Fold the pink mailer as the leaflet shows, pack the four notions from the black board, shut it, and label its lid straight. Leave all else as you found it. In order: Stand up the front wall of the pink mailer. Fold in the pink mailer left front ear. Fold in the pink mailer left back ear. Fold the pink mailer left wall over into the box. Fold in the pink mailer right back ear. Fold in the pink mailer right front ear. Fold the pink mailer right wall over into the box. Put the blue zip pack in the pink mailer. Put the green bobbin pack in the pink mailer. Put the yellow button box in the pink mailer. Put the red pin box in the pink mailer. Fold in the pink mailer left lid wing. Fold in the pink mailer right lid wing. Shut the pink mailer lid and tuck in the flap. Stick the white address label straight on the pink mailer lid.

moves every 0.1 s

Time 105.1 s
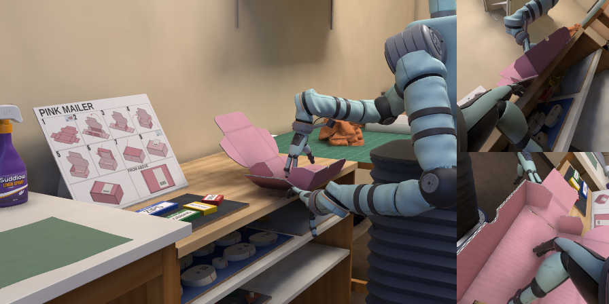C510 R554595705524591534432541439080t512490603i518589604m504589604e622554737 L547612644477584549536554424081t513531589i518390590m503390591e608569551

L499466503498500499500
L501466506495500497500
Rm502519497 L503467510491500496500
L505470514490500495500e503510525
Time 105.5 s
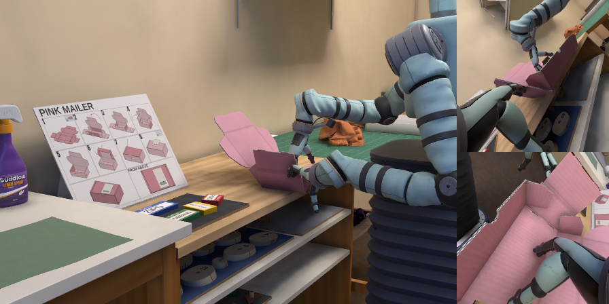C510 R554595705524591534432541439080t512490603i517589604m503588604e622554737 L548597646480588542538547420081t513531589i517391591m504389590e617571560

Ri501504498 L505474517490500495500e487510518
Rm503519497 L505479517490501495500i501498498e477511515
Rm503519497 L500487509491503496500e469507503
Ri501500500 L490498491494506498500i502497498e462497479
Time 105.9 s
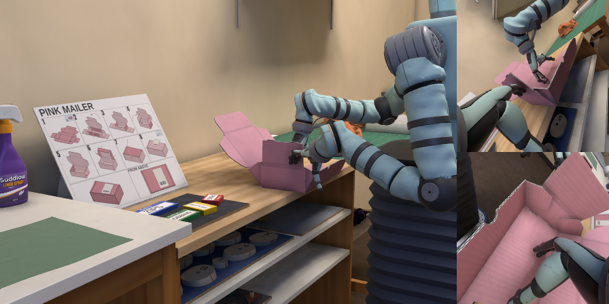C510 R554595705524591534432541439080t512490603i518590604m503587605e622554737 L550589651487595529539532414081t513531589i517391590m504389590e608575565

Ri500499500 L481507476497508499500e463487462
L476512467499510499500e467480458
L478511470500509499500
L487506485i500501500
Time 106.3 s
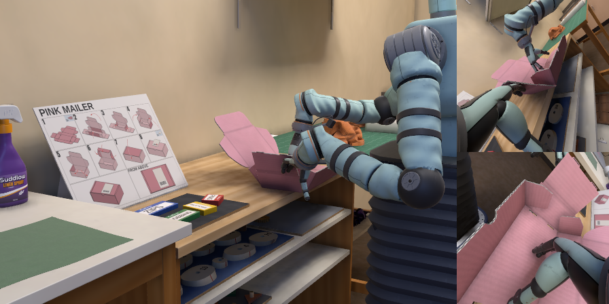C510 R554595705524591534432541439080t512490603i518586605m504587605e622554737 L543592640491596528529529409081t513531589i519389589m504389590e594568549

Ri500503499m502521496 Li499501501
Li499501501
hold
hold
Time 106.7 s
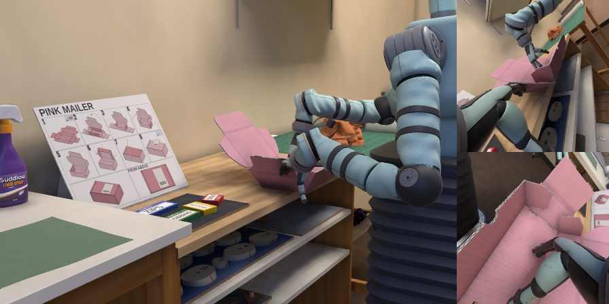C510 R554595705524591534432541439080t512490603i518587605m503587605e622554737 L541593638492596528527529408081t513531589i518389590m504389590e593567548

hold
Rm503521495 L500499501
hold
Rm503522495
hold
Ri500502499
Rt500502501i499500500m503519496 Lt500499501i500502502m500502502
R503499502t500497499i500506497m503525493e495499498 L490500494499501497500t500494506i500508506m500507506
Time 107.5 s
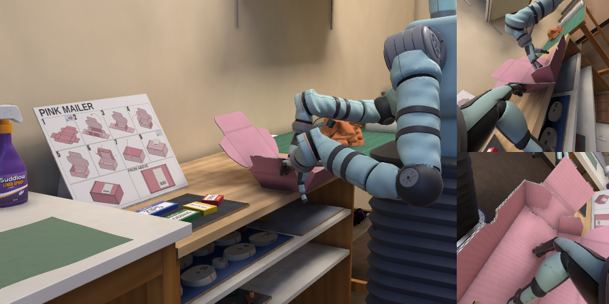C510 R554595705525591534432541439080t513490603i517587605m503589605e622554737 L541593638492596528527529408081t513531590i518391591m504390591e593567548

R504480501502501495500t500491495i500512493m503531487 L477501483498502493500t500489509i500513509m500512509
R508476497500511496500t500487492i501517490m503530480 L470498484498500486500t500489508i500514509m500512509
R517485493499524496500t501489494i500512492m499502494 L470492494500497478500t500492505i500512508m500513508
R523494492497532497500t500494496i500506496m497489503 L473489502503494474500i500511507m500512507
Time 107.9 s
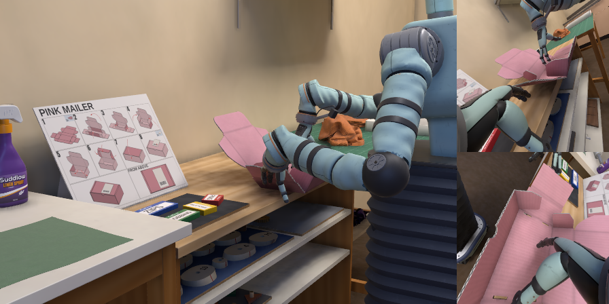C510 R560588703536590525421544457080t513478597i518602596m506616591e622551740 L528592633517595527535520409081t513519598i518405601m504404602e576561544

R525497492496534498500t499496498i500501499m497485507 L475490508504493473500t500497501i500511505m500513504
R519499491497534499500t498499499e511505502 L477494514506492474500t500496502m500511502
R510501489498534499500t500500499m500496502e504505496 L479497519508490475500t500494504i500504502m500504501
R504503486499533499500m500498501e498504494 L481501523510488476500t500492504i500503500m500504500
